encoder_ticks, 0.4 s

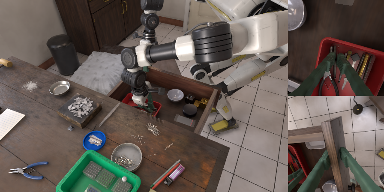R joints 150 6 -103 101 -66 5 -129, 597 33 89, 13 19 -97, -69 -68 -23, 18. L joints 150 24 -126 81 -67 35 -76, 648 258 22, -26 -10 -96, 60 76 -24, 4. Torso joints 142. Camera 798 868 762, -14 -68 -72, -97 25 -5
3750,2118,882,3193,1297,2102,582,18,3752,2326,611,2964,1282,2443,1188,4,142

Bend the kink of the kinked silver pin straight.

3749,2121,882,3197,1299,2097,582,8,3739,2326,613,2931,1274,2480,1192,7,142
